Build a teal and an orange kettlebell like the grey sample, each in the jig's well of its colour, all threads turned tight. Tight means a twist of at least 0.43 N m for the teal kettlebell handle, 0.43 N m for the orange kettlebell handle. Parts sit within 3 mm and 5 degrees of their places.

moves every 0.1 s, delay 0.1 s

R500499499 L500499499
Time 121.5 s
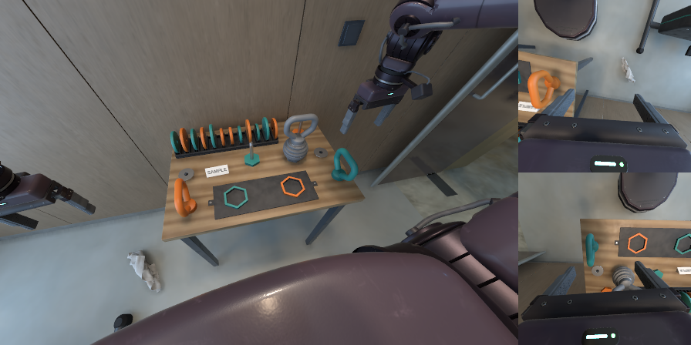C553 R578585355500600500405500469110e600502283 L385602292500600500405500469110e388507221

R500498499 L500498499
R500494498e499494502 L500494499e500494503
R500488498e499488502 L500488499e500488502
R501483499e499483503 L500483498e500483503
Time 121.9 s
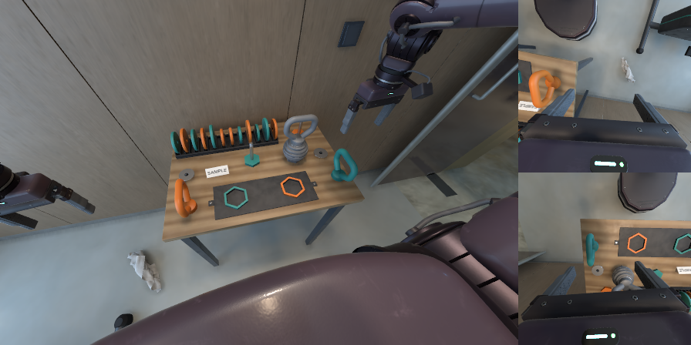C553 R578585355500600500405500469110e600503283 L385602292500600500405500469110e388507220

R501479499e498480503 L501480498e500480502
R500475498e497478502 L501475499e501478502
R500474498e497477501 L500474499e502478502
R500477499e497479502 L500477499e501479502
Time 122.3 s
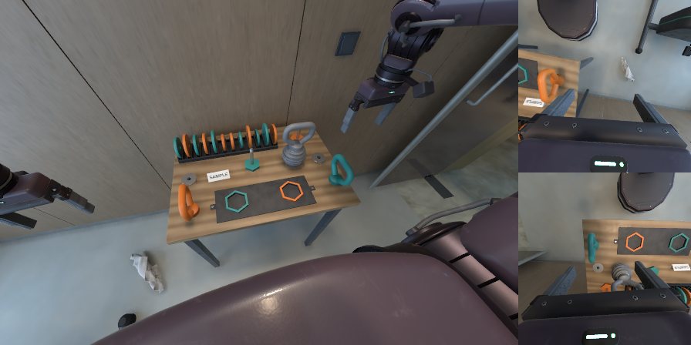C553 R578584355500600500405500469110e600502283 L385600292500600500405500469110e388506220

R500479499e498480503 L500479499e500480503
R500479499e498480503 L500479499e500479503
R500479499e498479502 L500479499e500479503
R501479499e498479502 L500479498e500479502
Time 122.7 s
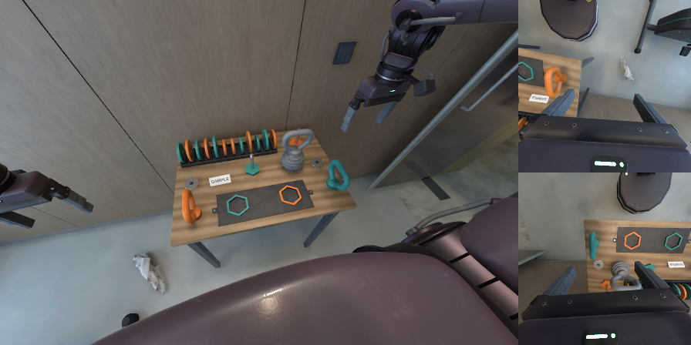C553 R577584355500600500405500469110e600501283 L385600292500600500405500469110e388506220

R501480499e499480503 L500480498e500480503
R500480498e499480503 L501480499e500479503
R500479498e498479502 L501480499e500479503
R500479499e498479502 L500479499e500479503
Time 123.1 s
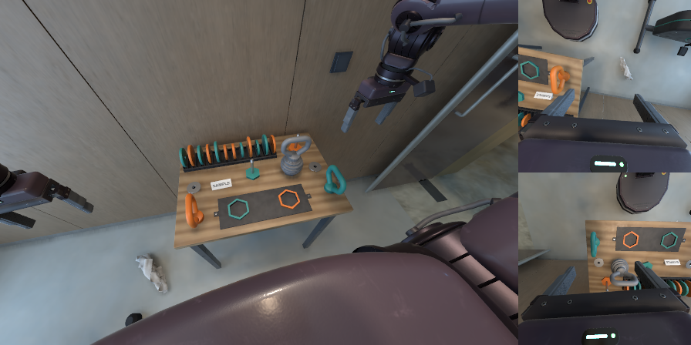C553 R578584355500600500405500469110e600501283 L385600292500600500405500469110e388506220

R500478499e498479503 L500478498e501479503
R500479499e498480503 L500479498e500479503
R500480498e499480503 L500480499e500480503
R501480498e499480502 L500480499e500480503
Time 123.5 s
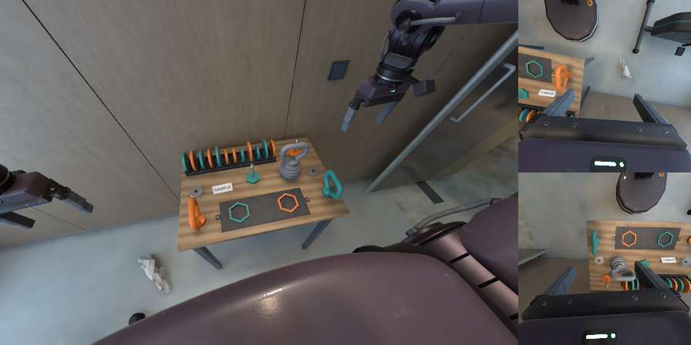C553 R577584355500600500405500469110e600502283 L385600292500600500405500469110e388506220

R501479499e498480502 L500479499e501479503
R500480499e498480503 L500480498e500480503
R500483498e499481504 L500484498e499481504
R500489498e500485504 L501489499e499485505
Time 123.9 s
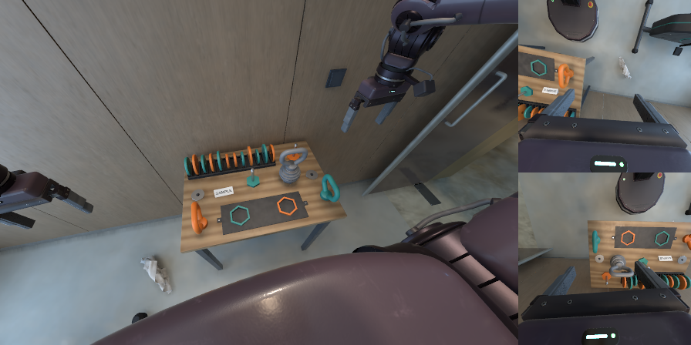C553 R578585355500600500405500469110e600503283 L385602292500600500405500469110e388507220

R500495499 L501494499
hold
hold
hold
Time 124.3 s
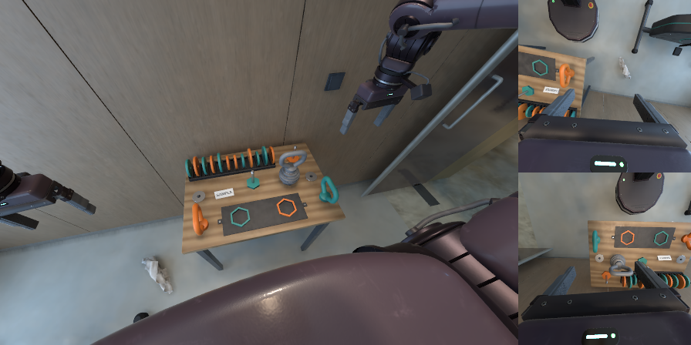C553 R578585355500600500405500469110e600502283 L385602292500600500405500469110e388507220

hold
L500499498
L499500498
L497501497501499500500
L493502496502498500500
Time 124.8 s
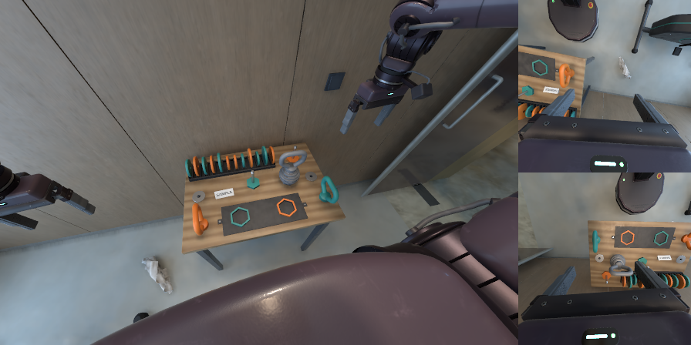C553 R578585355500600500405500469110e600502283 L384602292500600501405500469110e387507220

L489504495503497501500
L485507493503496501500
L482510490504495501500e489516488
L481514489504494501500e486522484
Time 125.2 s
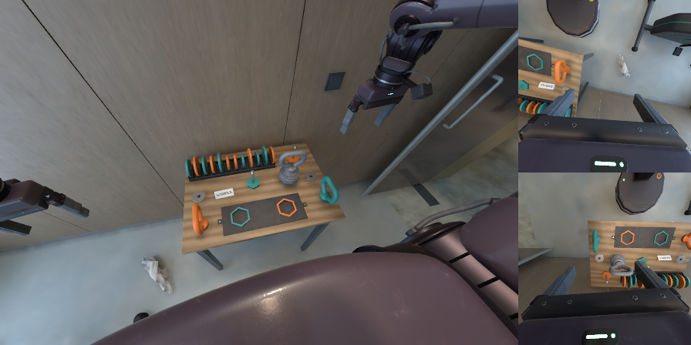C553 R578585355500600500405500469110e600502283 L378606290499600505407501463110e384512214

R500499498 L481519488504494501500e487525484
L482523487504494501500e488528483
L486527487504494501500e488532483
L491531487504495500500e488537484
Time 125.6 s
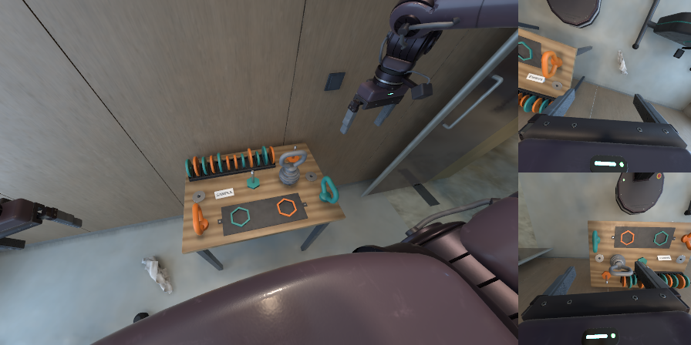C553 R578585355500600500405500469110e600502283 L370616285497599511411502455110e379525206

L496535488503496500500e489541486
L502539491502497500500e491544490
L510542494e493548495
L518543498501500500500e495552497
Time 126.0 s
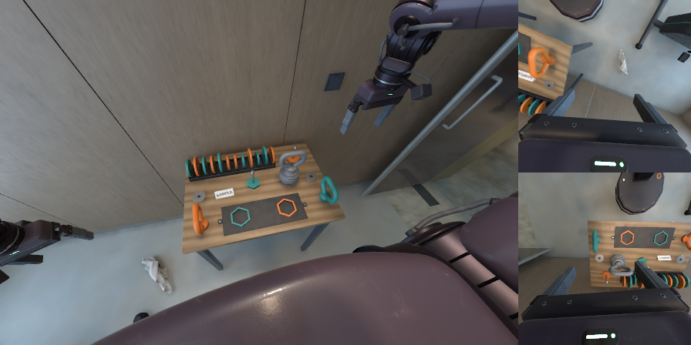C553 R578585355500600500405500469110e600502283 L371633282497599514413505451110e375544201

L526542503501502499500e497553501
L533539508501504499500e501556506
L540536514502506500500e504555512
L544533515501508500500e507552516
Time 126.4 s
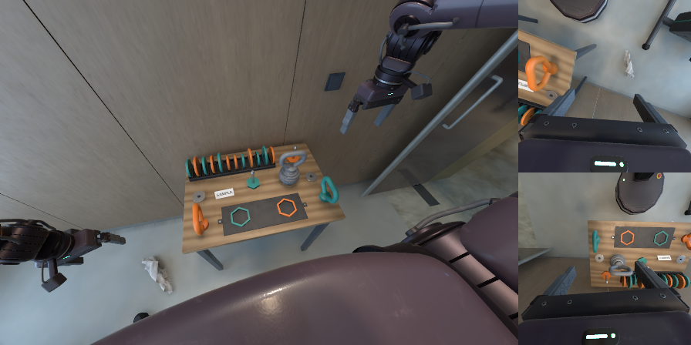C553 R578585355500600500405500469110e600502283 L384652285500599516410507456110e375567203

L547526521502510501500e509548522
L548521523503511501500e512543525
L549515523503511502500e513538526
L548510523503511502500e513532528
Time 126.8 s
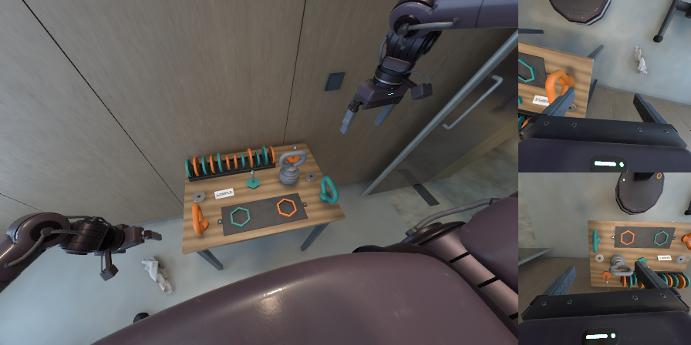C553 R578585355500600500405500469110e600502283 L408663297501598520404506474110e379586213

L546506522504511502500
L543503520504511503500
L539500518504510503500
L533497516504509503500
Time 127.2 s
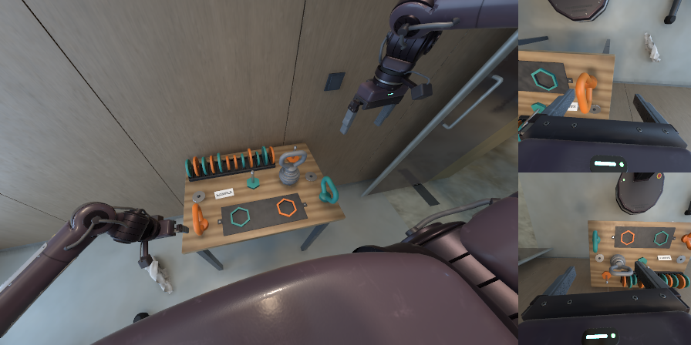C553 R578585355500600500405500469110e600502283 L424664305500597524401503488110e386597224

L527496512504508502500
L521497509503506502500
L515497506502504501500
L508498503501503501500
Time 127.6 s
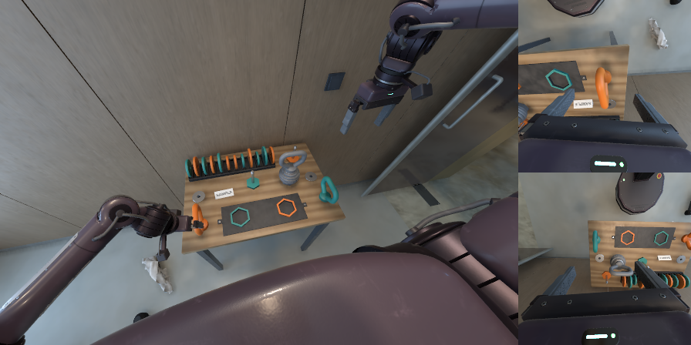C553 R578585355500600500405500469110e600502283 L434663310500596529400500498110e390601230

L503499500
hold
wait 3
L499499498
L499499497
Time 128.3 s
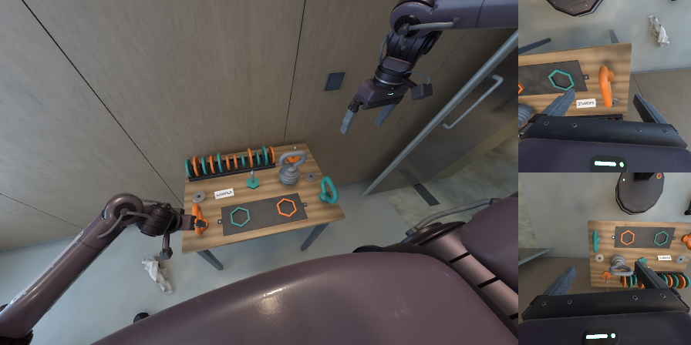C553 R578585355500600500405500469110e600502283 L435663310499596529400500499110e390601231

hold
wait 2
R500499498
R502501498
R507505497501501500500
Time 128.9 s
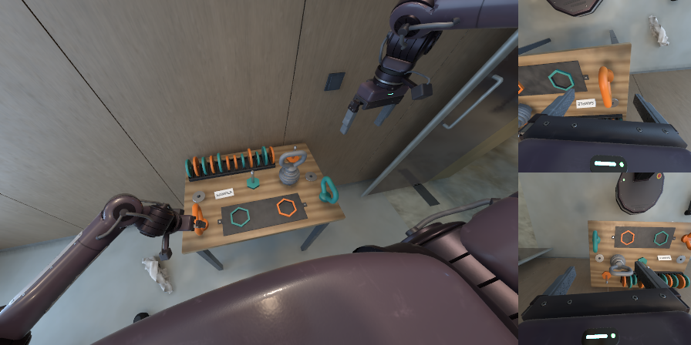C553 R578586355500600500405500469110e600502283 L435662310499596529400500499110e390601231

R512510496502502501500
R516516495503502501500e519517496 L500499499
R518522493503502501500e522523496
R517527492503501501500e523526495
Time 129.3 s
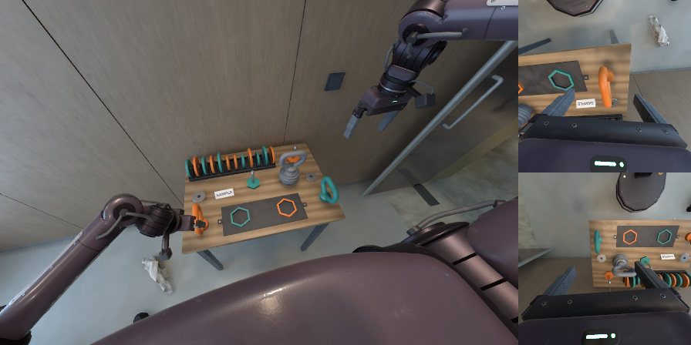C553 R584593353499600503404500472110e608509280 L435662310499596529400500499110e390601231

R513532491503500501500e524531495
R507536491503500501500e524536496
R499540490503499501500e522541498
R490542490503496502500e519545499
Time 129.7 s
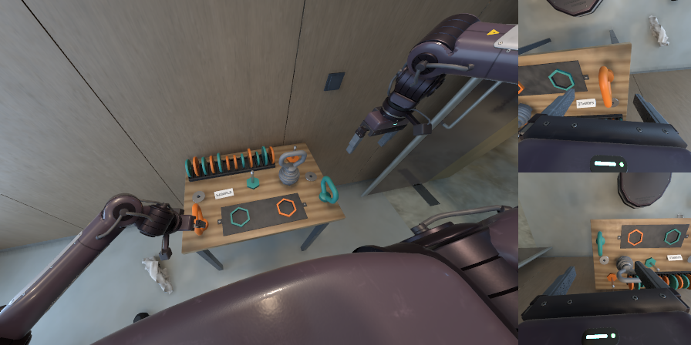C553 R588610350496600508404499472110e619526278 L435662310499596529400500499110e390601231

R481541492504495502500e514548503
R472538493504493502500e510550506
R465533493505492502500e505549508
R460528494505491502500e501548508
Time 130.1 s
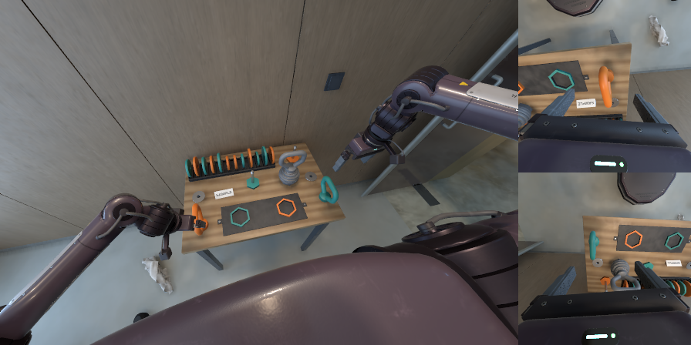C553 R576627348492599513408497462110e624547279 L435663310499596529400500499110e390601231

R457522496506490502500e497544511
R457517496506491502500e493539513
R459511498506492502500 Le497497502
R463507498505492502500
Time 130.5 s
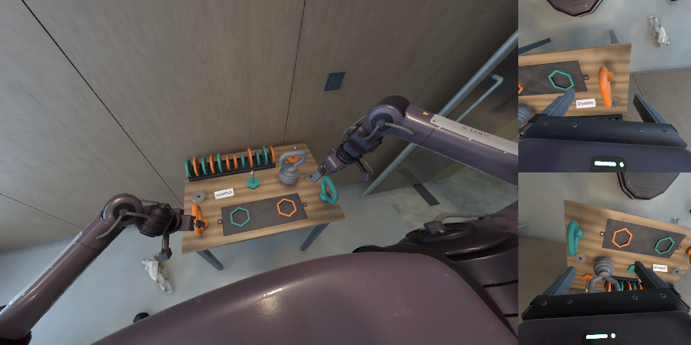C553 R560634347487597519413498450110e621562284 L435662310499596529400500499110e389600231

R471504497504493502500
R479501497504495501500
R488500498
hold
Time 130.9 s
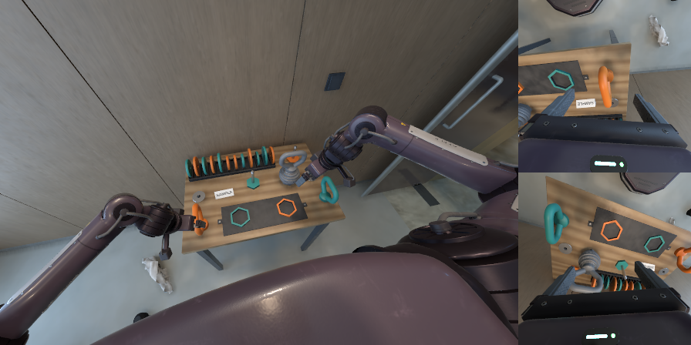C553 R548636347484596524418500443110e619570287 L435662310499596529400500499110e389600231

hold
hold
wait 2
R500499498
R500498497
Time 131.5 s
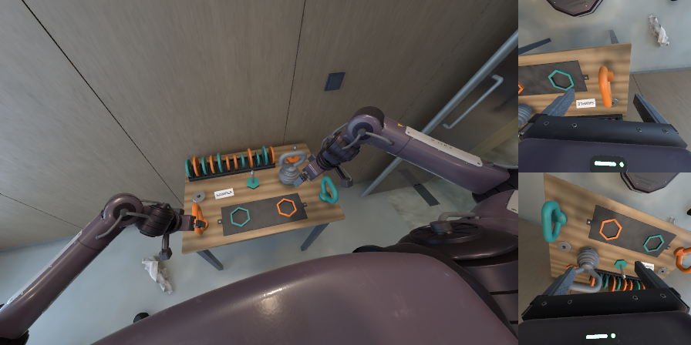C553 R548636347483596524418500443110e619570287 L435662310499596529400500499110e389600231

hold
hold
hold
B502499499
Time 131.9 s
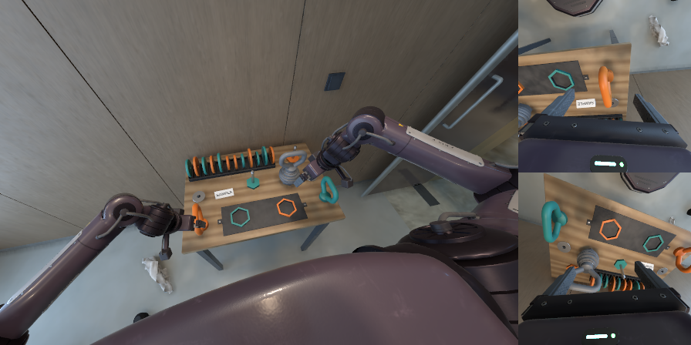C553 R548636346483596524418500443110e619569287 L435662310499596529400500499110e389600231

B508495498
B517490496
B526484493
L501501504500500500500 B533480491
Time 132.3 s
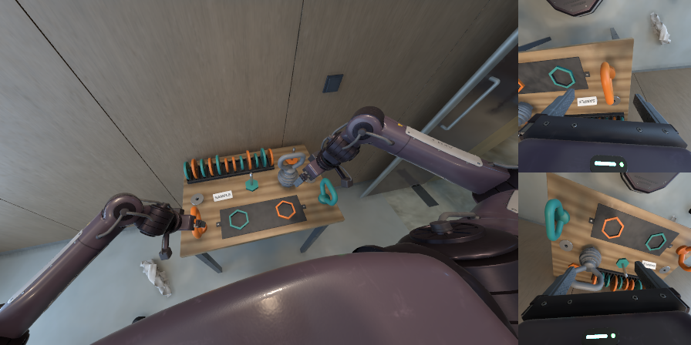C552 R548636348484596524418501443110e618570288 L435662311500596529400500499110e390600231

L502500503 B539476490
B544474489
L501499498 B546472488
B546472487
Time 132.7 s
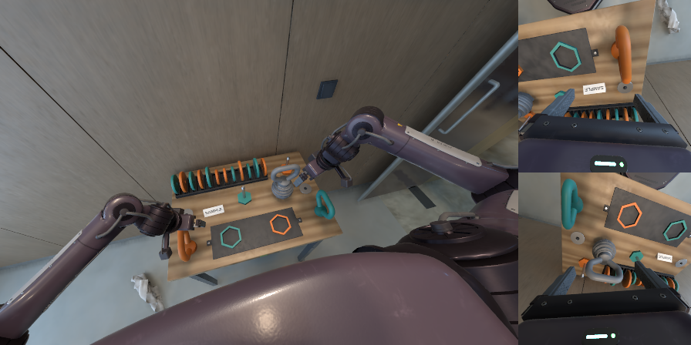C553 R548636346484596524418500443110e618570284 L435663310500596529400500499110e389600227

B545473487
B543474488
B538477490
B532481492
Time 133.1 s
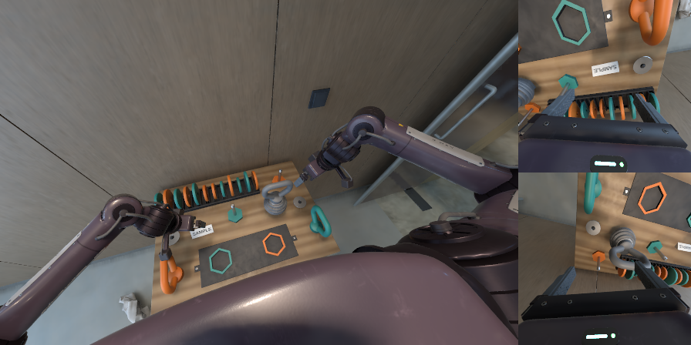C553 R548636346483596524418500443110e618569284 L435662309499596529400500499110e388600227

B525485493
B517489495
B508495498
hold
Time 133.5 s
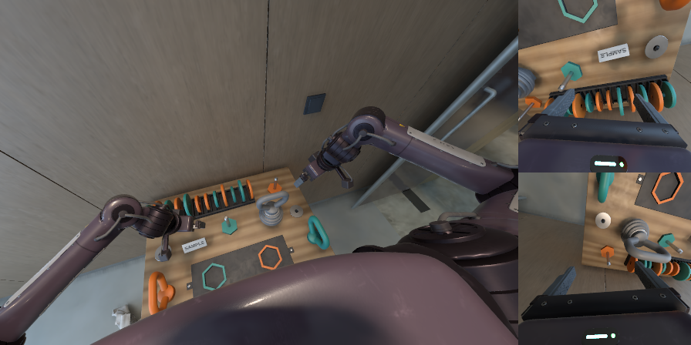C553 R548636345483596524418500443110e619569285 L435662308499596529400500499110e388600229

hold
hold
hold
hold
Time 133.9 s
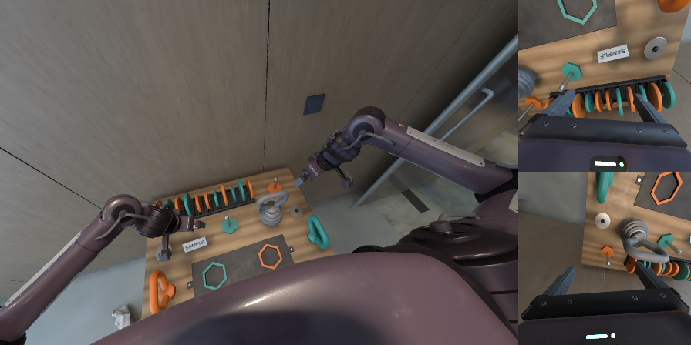C553 R548636347484596524418500443110e619569288 L435662310500596529400500499110e389600232

hold
hold
hold
hold
